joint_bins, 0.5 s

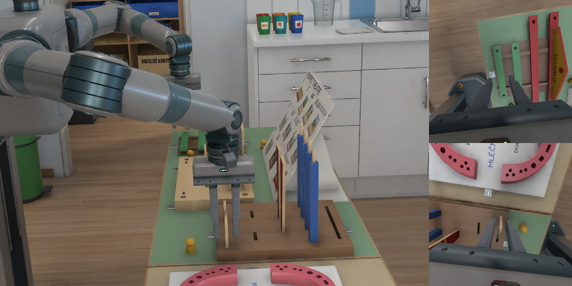R joints 102 59 -123 114 -93 67 -36, 523 -363 33, 0 1 -100, -100 1 0, 30. L joints 91 79 -105 131 80 -79 -37, 408 411 55, 0 0 -100, 100 0 0, 46. Torso joints 660. Base. Camera 501 -1658 660, 0 95 -31, 100 -2 -4

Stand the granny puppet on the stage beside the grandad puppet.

128 128 128 127 128 128 128 0 128 128 128 128 128 128 128 92 128 128 128 128
